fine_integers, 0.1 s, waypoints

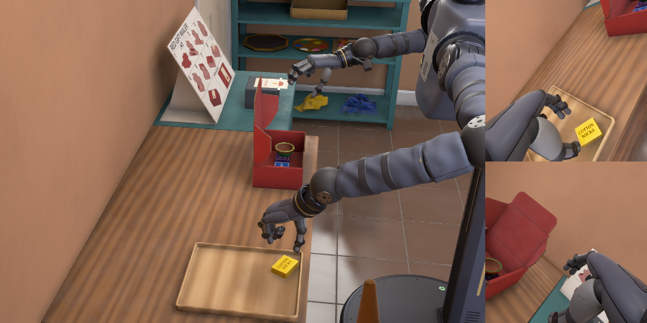R 440 -251 963, 53 21 -82, 76 30 57, 76, tips 15 1 124, 23 92 125, 6 92 125, -10 40 66, -21 39 59. L 433 433 892, 0 0 -100, -89 45 0, 48, tips 15 -15 125, 24 -78 126, 6 -78 126, -10 -40 66, -21 -39 59. Base. Camera 361 1552 1763, 13 -85 -51, -99 -15 0
43982,-25063,96310,15290,22391,7099,7572,1504,147,12428,2338,9225,12541,621,9213,12520,-970,4043,6569,-2125,3893,5932,43276,43314,89161,16389,-26770,-63,4757,1495,-1540,12466,2365,-7805,12558,644,-7788,12585,-980,-3999,6571,-2139,-3872,5935,0,0,0

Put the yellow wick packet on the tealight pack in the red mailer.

43981,-25069,96269,15288,22391,7096,7541,1510,154,12431,2336,9242,12540,615,9152,12566,-975,4051,6558,-2095,3896,5915,43311,43229,89081,16477,-26682,-192,4856,1491,-1549,12466,2362,-7836,12557,639,-7708,12584,-981,-3998,6583,-2117,-3875,5940,-1,2,0
